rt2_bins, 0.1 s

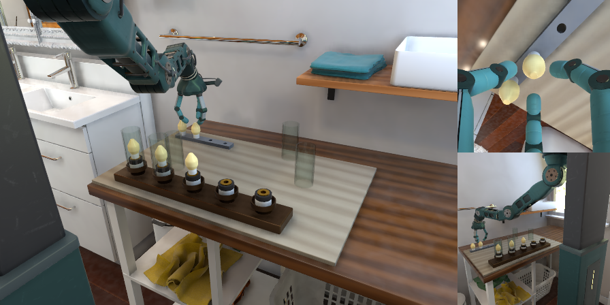R 636 257 96, 0 0 -100, -97 -24 0, 43, tips 0 -30 152, 25 15 153, -25 15 152. Base. Camera -256 -492 528, 74 51 -44, 55 -84 -4

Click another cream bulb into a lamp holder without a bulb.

0 128 128 122 128 128 128 190 128 128 128 128 129 127 128 128 128 128 128 128
